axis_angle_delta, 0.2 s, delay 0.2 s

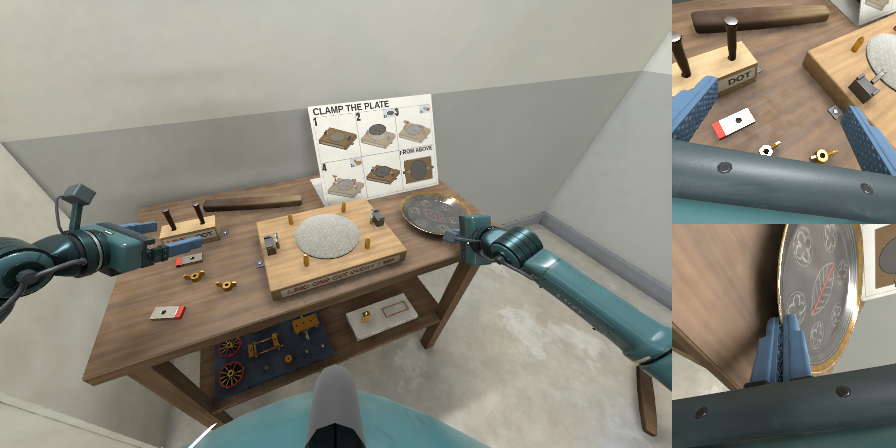R 597 -308 23, 80 11 -59, 59 9 80, 2. L 473 324 140, 80 -32 -50, -37 -93 0, 110. Base. Head 0 41. Camera 114 0 480, 76 0 -66, 0 -100 0

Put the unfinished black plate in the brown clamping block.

right position: -0.1 1.1 4.9; rotation: 0.00 -0.13 0.99 3.0; gripper: 0.0
left position: 0.0 0.0 0.0; rotation: -0.55 -0.83 -0.08 0.1
base: 0.0 0.0 0.0
